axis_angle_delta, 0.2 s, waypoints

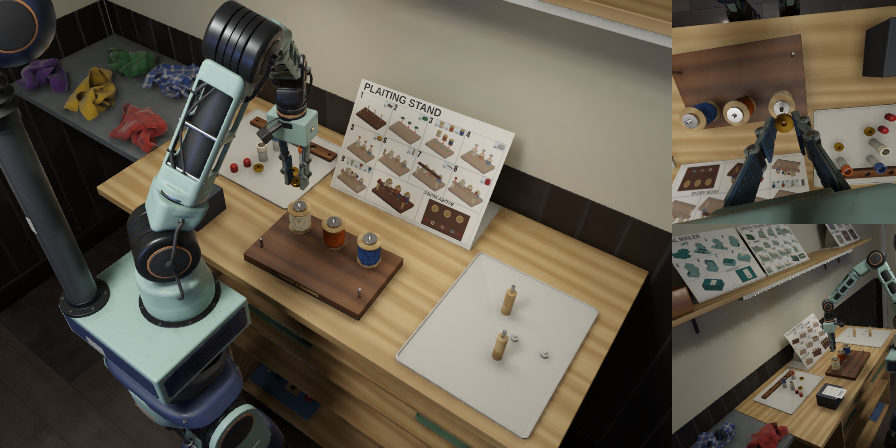R 445 67 187, 0 0 -100, -18 98 0, 28. Base. Camera -352 -660 1103, 56 43 -71, 60 -80 -1

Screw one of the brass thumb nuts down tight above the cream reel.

position: -0.1 -0.3 -0.2; rotation: -0.02 0.02 1.00 1.7; gripper: 2.2
